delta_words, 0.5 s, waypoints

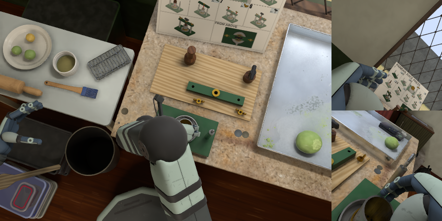R 66 986 172, 13 94 31, 95 -2 -32, 49, tips 14 7 104, 20 68 105, 6 68 106, -8 36 46. L -316 744 138, 98 -5 19, 19 -12 -97, 81, tips 13 10 103, 18 -89 104, 3 -89 105, -11 -90 102. Base. Camera 1093, 0 98 22, 100 0 0

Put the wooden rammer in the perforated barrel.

R right 4 up 87 away 49 tipaway 8 ccw 5 tipright 2 open 16t499494500i500509500m500509500r500498508 L near 1 tipaway 0 B500500500
